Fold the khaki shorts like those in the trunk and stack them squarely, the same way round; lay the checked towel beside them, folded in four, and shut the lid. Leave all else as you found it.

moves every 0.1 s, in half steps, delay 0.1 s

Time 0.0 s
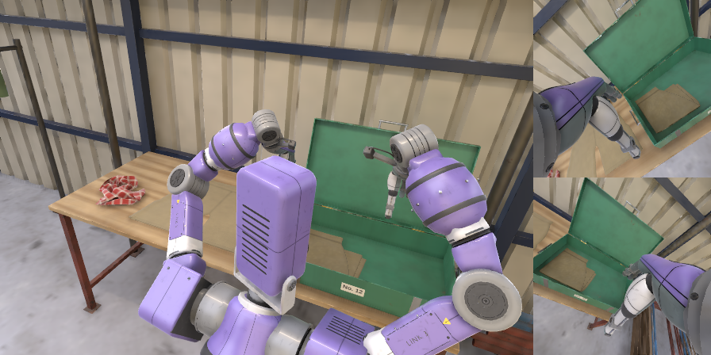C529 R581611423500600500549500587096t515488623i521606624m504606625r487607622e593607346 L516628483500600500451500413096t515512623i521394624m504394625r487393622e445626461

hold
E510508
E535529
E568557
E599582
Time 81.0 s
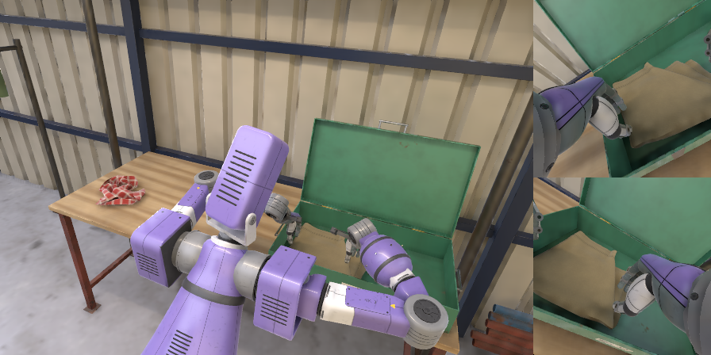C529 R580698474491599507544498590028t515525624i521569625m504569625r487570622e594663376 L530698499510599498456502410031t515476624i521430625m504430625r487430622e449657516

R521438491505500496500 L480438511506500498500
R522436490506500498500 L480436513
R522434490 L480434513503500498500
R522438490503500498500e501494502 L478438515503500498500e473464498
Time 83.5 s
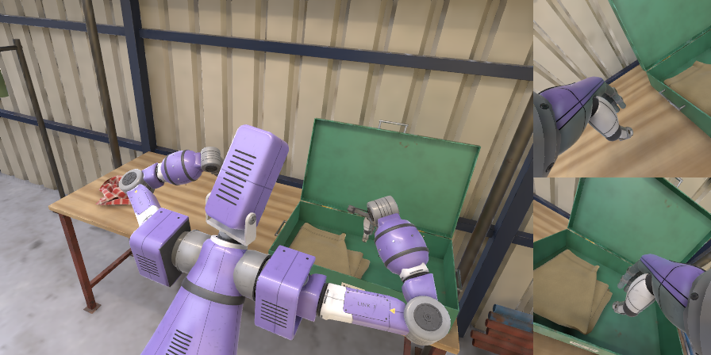C529 R588674470495599512544491590028t515525624i521569625m504569625r487570622e593660375 L473672529514599503453509412041t515481624i521425625m504425625r487425622e383657501

L418496542
L422496540501502502500
L438498532
L458498524
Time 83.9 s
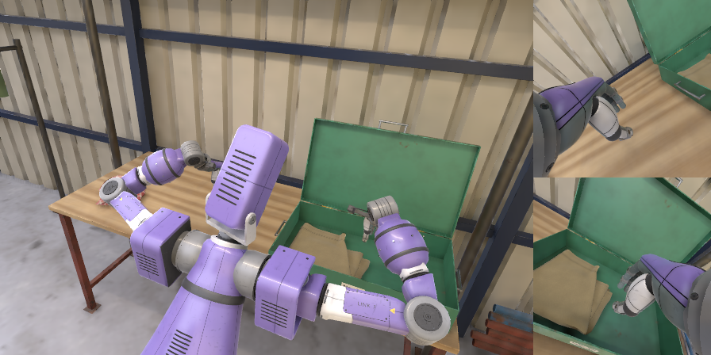C529 R588674470495599512544491590028t515525624i521569625m504569625r487570622e593660375 L458671537514599503451509413041t515481624i521425625m504425625r487425622e375659494

L479500512500500500500
hold
L500500500
hold
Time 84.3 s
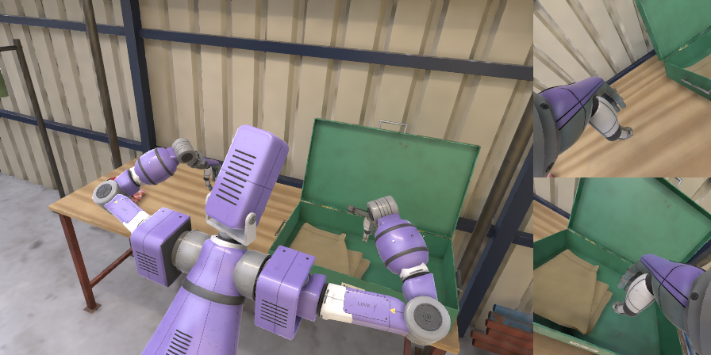C529 R588674470495599512544491590028t515525624i521569625m504569625r487570622e593660375 L452671540514599503451509413041t515481624i521425625m504425625r487425622e372659490

hold
B500501500
B500502500
B500504500
B500506500
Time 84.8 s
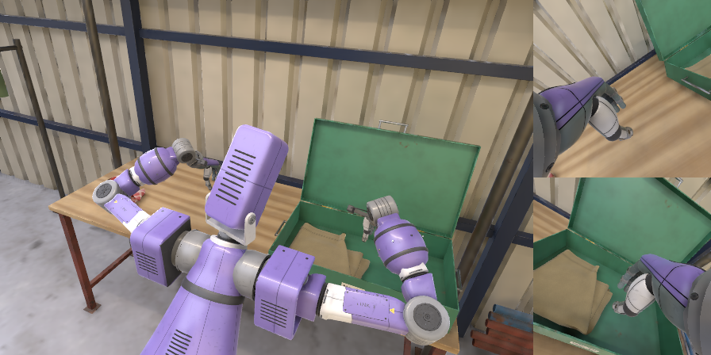C529 R588674470495599512544491590028t515525624i521569625m504569625r487570622e592660375 L452671541513599503451509413041t515481624i521425625m504425625r487425622e371659491

B500508500
B500510500
B499512500
B499513500
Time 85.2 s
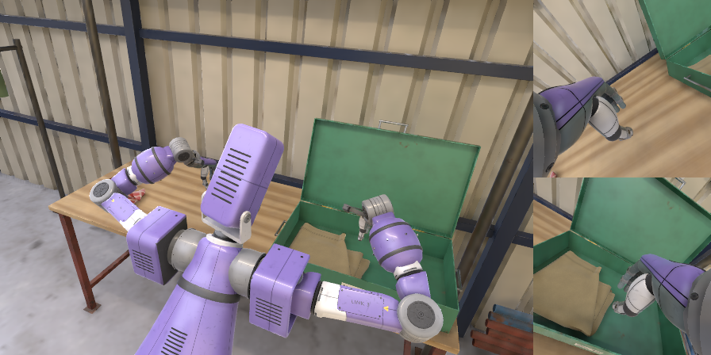C529 R584674472495599512544491590028t515525624i521569625m504569625r487570622e590660376 L448671542513599503451509413041t515481624i521425625m504425625r487425622e369659492

B499515500
B500516500
B500518500
B500520500
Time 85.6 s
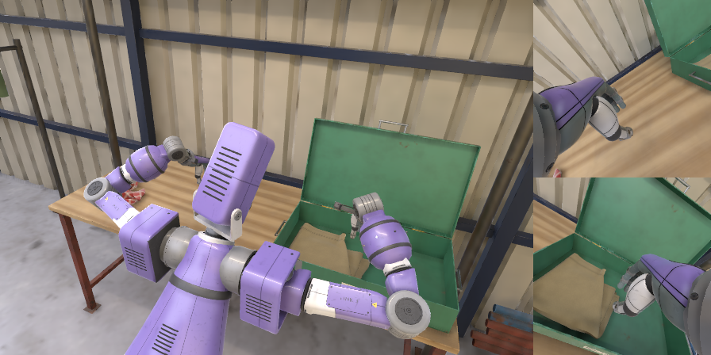C529 R578674474495599512544491590028t515525624i521569625m504569625r487570622e584660379 L442671545513599503451509413041t515481624i521425625m504425625r487425622e363659495

B499521500
B499522500
B499524500
B499526500
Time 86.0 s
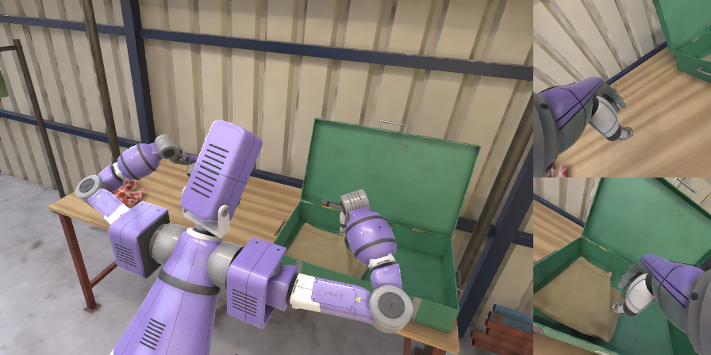C529 R570674478495599512544491590028t515525624i521569625m504569625r487570622e576660382 L434671548513599503451509413041t515481624i521425625m504425625r487425622e354659498

B499527500
B499528500
B499529500
B500531500
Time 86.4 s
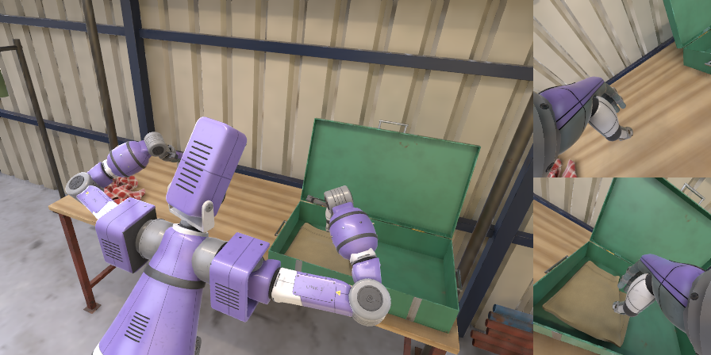C529 R559674483495599512544491590028t515525624i521569625m504569625r487570622e565660387 L422671553513599503451509413041t515481624i521425625m504425625r487425622e344659503

B500532500
B499533500
B498534500
B499535500
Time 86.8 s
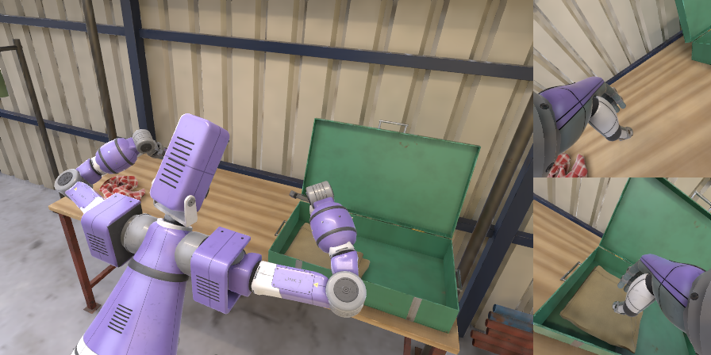C529 R546674488495599512544491590028t515525624i521569625m504569625r487570622e552660392 L410671559513599503451509413041t515481624i521425625m504425625r487425622e331659508

B499536500
B499537500
B499538500
B499539501
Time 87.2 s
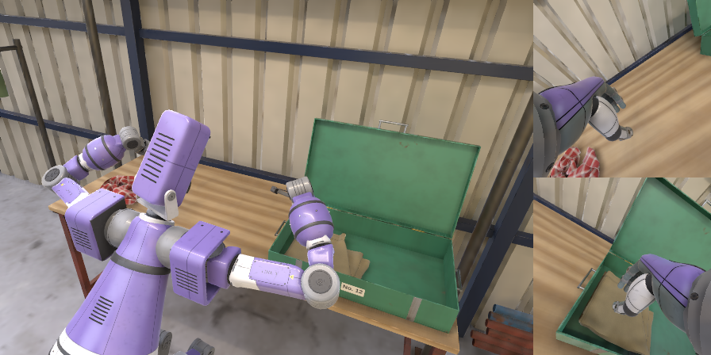C529 R531674494495599512544491590028t515525624i521569625m504569625r487570622e538660398 L395671565513599503451509413041t515481624i521425625m504425625r487425622e316659514

B499538501
B499539500
B499539500
B499540500
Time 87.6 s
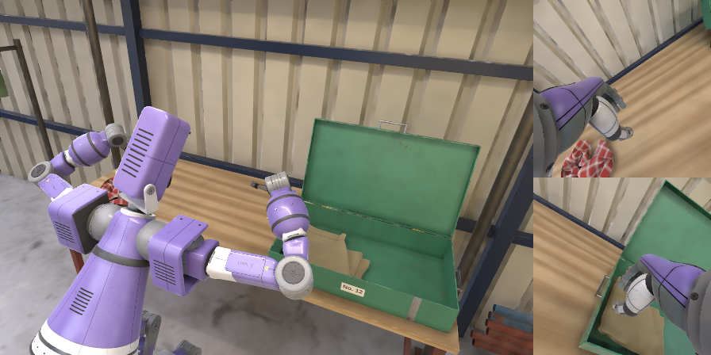C529 R515674501495599512543491590028t515525624i521569625m504569625r487570622e522660405 L379671571513599503451509413041t515481624i521425625m504425625r487425622e301659521

B499540500
B498540500
B498541500
B499541500
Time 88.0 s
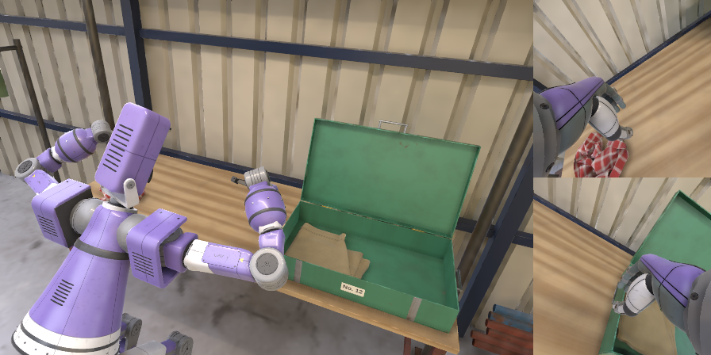C529 R499674508495599512543491590028t515525624i521569625m504569625r487570622e506660412 L363671578513599503451509413041t515481624i521425625m504425625r487425622e284659527

B499542500
B499540500
B499540500
B499541500
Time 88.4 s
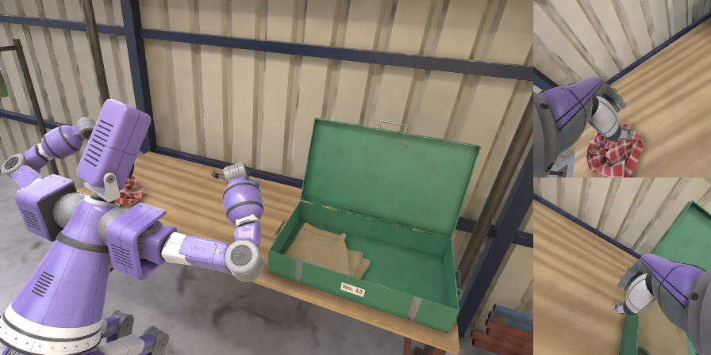C529 R480674516495599512543491590028t515525624i521569625m504569625r487570622e485660420 L344671586513599503451509413041t515481624i521425625m504425625r487425622e264659536

B499541500
B499540500
B499539500
B499539500
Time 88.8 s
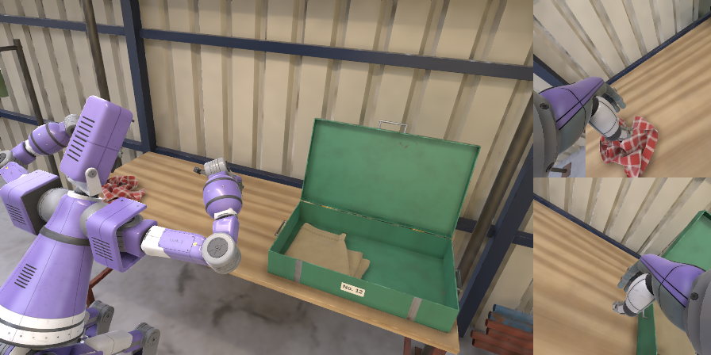C529 R466674522495599512543491590028t515525624i521569625m504569625r487570622e473660426 L330671592513599503451509413041t515481624i521425625m504425625r487425622e252659541

B498538500
B498538500
B499537500
B499536500
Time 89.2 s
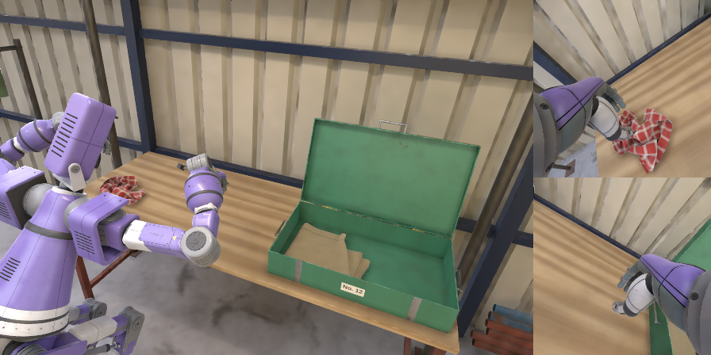C529 R451674528495599512543491590028t515525624i521569625m504569625r487570622e458660432 L314671598514599503451509413041t515481624i521425625m504425625r487425622e236659547

B499535500
B499534500
B499533500
B499532500
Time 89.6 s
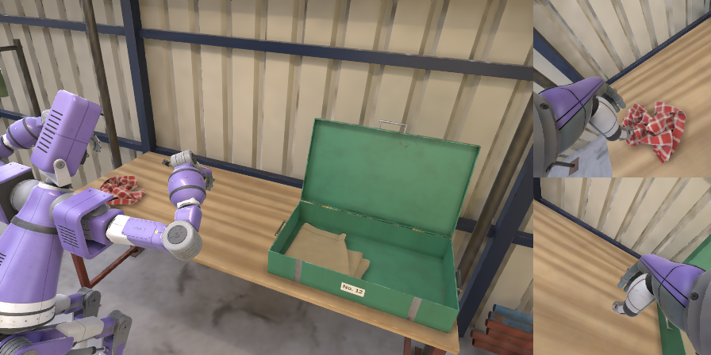C529 R437674534495599512543491590028t515525624i521569625m504569625r487570622e443660438 L300671604514599503451509413041t515481624i521425625m504425625r487425622e222659554

B499530500
B499529500
B499528501
B500528501
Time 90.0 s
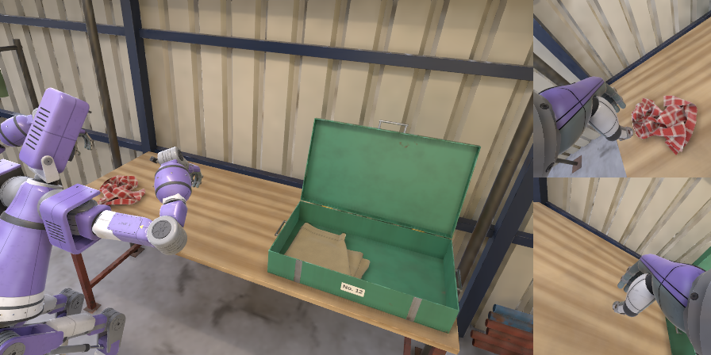C529 R423674540495599512543491590028t515525624i521569625m504569625r487570622e428660444 L287671610513599503451509413041t515481624i521425625m504425625r487425622e207659560

B500526500
B499525499
B499522500
B499521500
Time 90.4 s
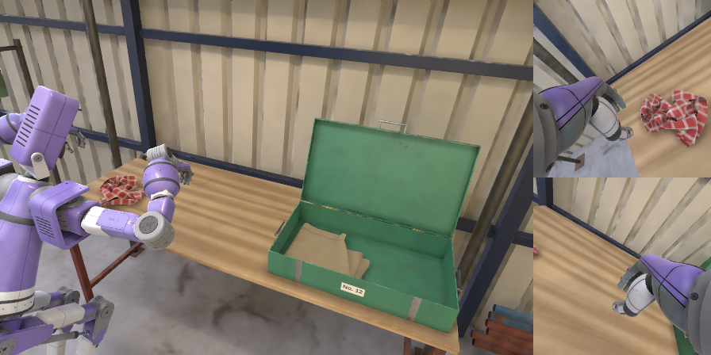C529 R414674544495599512543491590028t515525624i521569625m504569625r487570622e420660448 L278671614513599503451509413041t515481624i521425625m504425625r487425622e199659563

B500519500
B500518500
B499517500
B499515500
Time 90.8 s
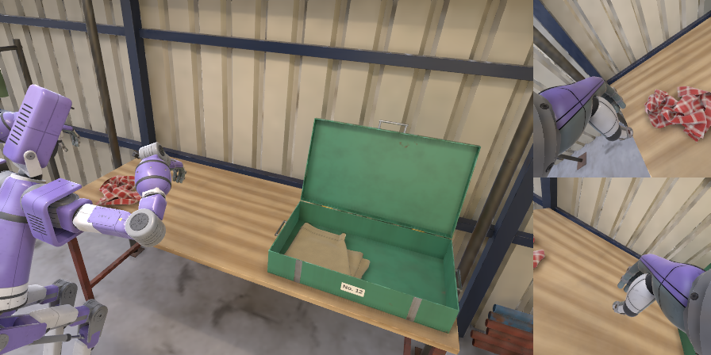C529 R407674547495599512543491590028t515525624i521569625m504569625r487570622e413660451 L271671617513599503451509413041t515481624i521425625m504425625r487425622e191659567

B500513500
B500511500
B500510500
B500508500
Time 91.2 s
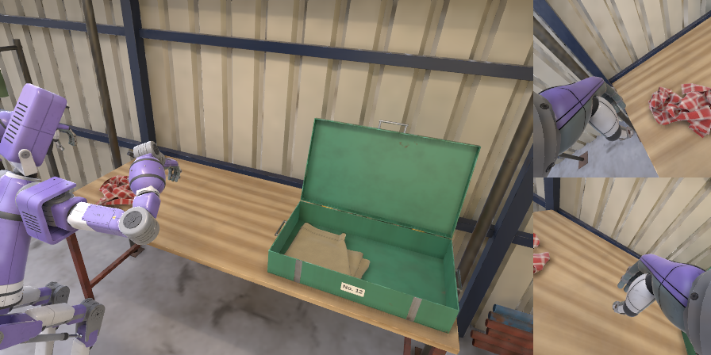C529 R401674549495599512543491590028t515525624i521569625m504569625r487570622e406660454 L265671619514599503451509413041t515481624i521425625m504425625r487425622e185659569

B500506500
B499504500
hold
hold
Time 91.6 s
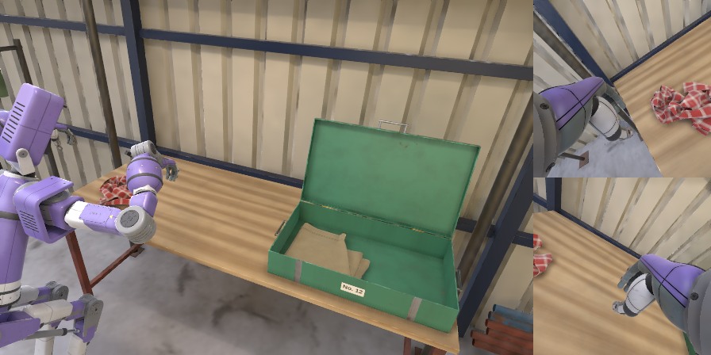C529 R399674550495599512543491590028t515525624i521569625m504569625r487570622e404660454 L263671620514599503451509413041t515481624i521425625m504425625r487425622e183659570

hold
hold
hold
hold
E512505
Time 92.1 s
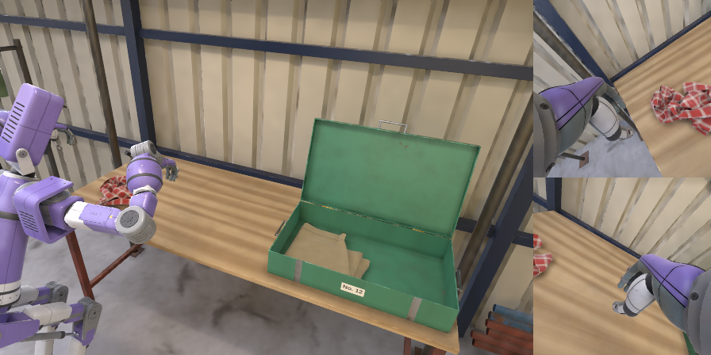C529 R399674550495599512543491590028t515525624i521569625m504569625r487570622e404660454 L263671620514599503451509413041t515481624i521425625m504425625r487425622e183659570

E537514
E566525
E582531
E577529
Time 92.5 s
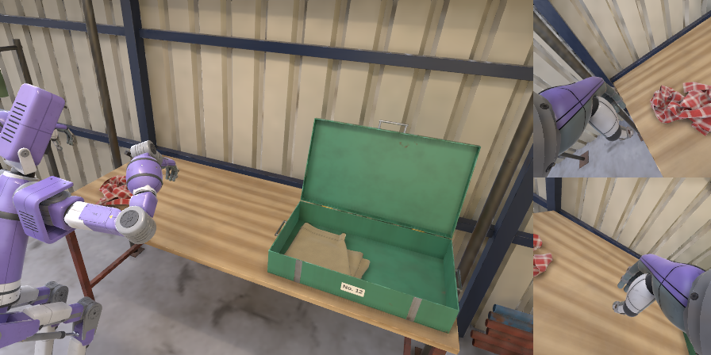C529 R399674550495599512543491590028t515525624i521569625m504569625r487570622e404660454 L263671620514599503451509413041t515481624i521425625m504425625r487425622e183659570

E553520
hold
hold
hold
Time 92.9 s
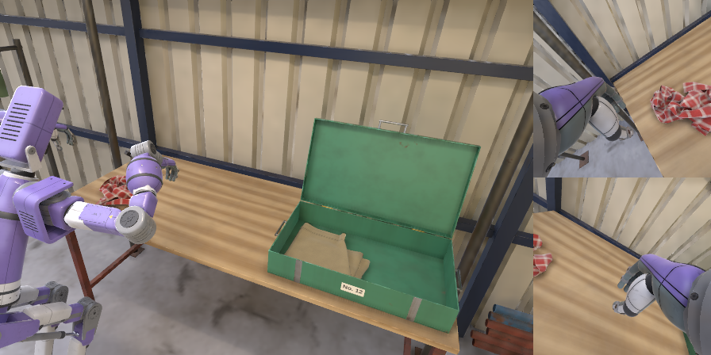C529 R399674550495599512543491590028t515525624i521569625m504569625r487570622e404660454 L263671620514599503451509413041t515481624i521425625m504425625r487425622e183659570

hold
hold
hold
L517508502500502500500t500496500i500503500m500502500r500503500
L538518502501506502500t500494500i500505500m500505500r500505500
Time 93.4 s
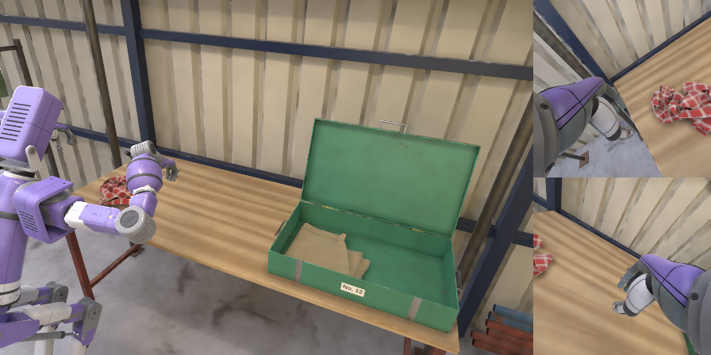C529 R399674550495599512543491590028t515525624i521569625m504569625r487570622e404660454 L263671620514599503451509413041t515481624i521425625m504425625r487425622e183659570

L557528503499510504500t500494500i500505500r500505500
L568534504499510504500i500505500m500505500r500504500
L574538506501512504500t500496499m500501500
L576538506501512504500t501487497i500508498m500503499
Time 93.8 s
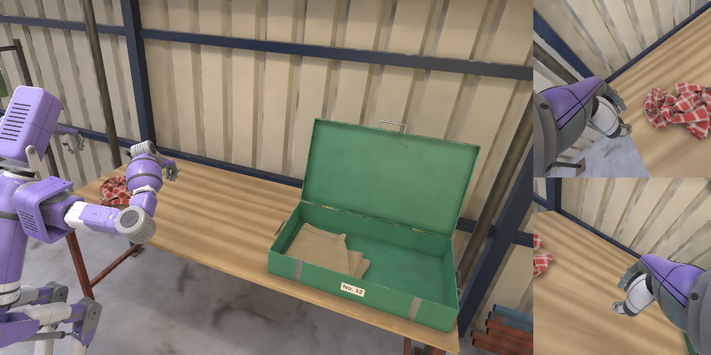C529 R399674550495599512543491590028t515525624i521569625m504569625r487570622e404660454 L278678621511599502444507418028t515474624i521432625m504431625r487431622e193661579

L574538504501512504500t500497500i500502500m500501500
L574538504501512504500t500504501i500498500e554508537
L572538505499514504500i500496501e553506533
L574538504499514504500
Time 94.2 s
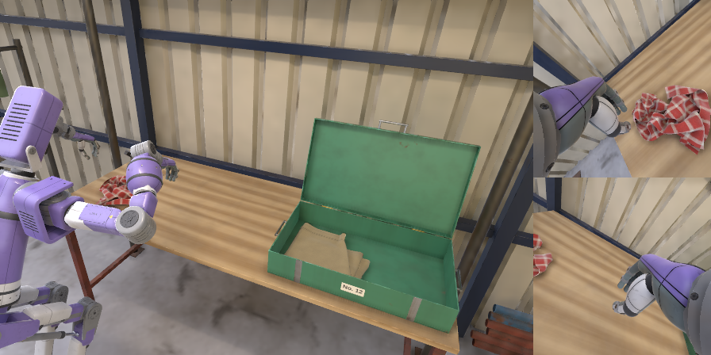C529 R399674550495599512543491590028t515525624i521569625m504569625r487570622e404660454 L292686621508600501437505423024t515472624i521433625m504432625r487431622e201663586

L574538504501514504500
L573540503502516506500
L571542503502518506500
L569544502502518506500
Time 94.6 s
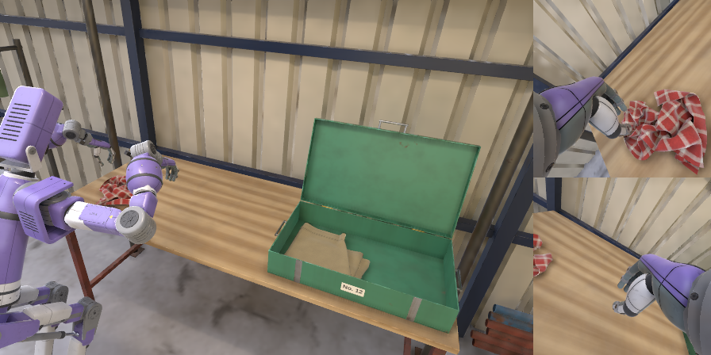C529 R399674550495599512543491590028t515525624i521569625m504569625r487570622e404660455 L310695622502600500427502432027t515474624i521432625m504432625r487431622e219666594

L566546500501516504500
L566550500501516502500
L565550503500514500500e554518508
L565550501500510500500e554516506
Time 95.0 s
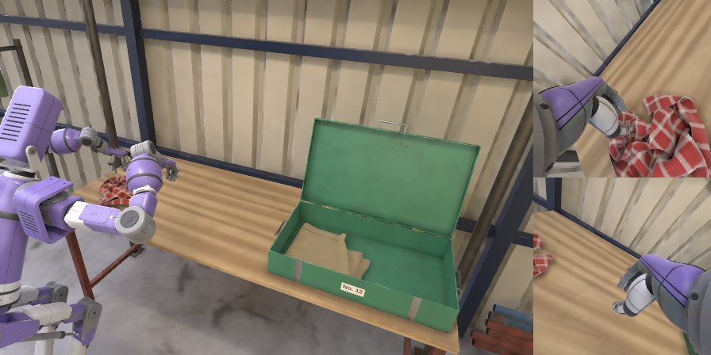C529 R399674550495599512543491590028t515525624i521569625m504569625r487570622e404660454 L325706622500600500419500441027t515475624i521432625m504432625r487431622e231671596

L562552499502512499500
L558552499502514499500
L541544499499512498500
L527534499499508498500
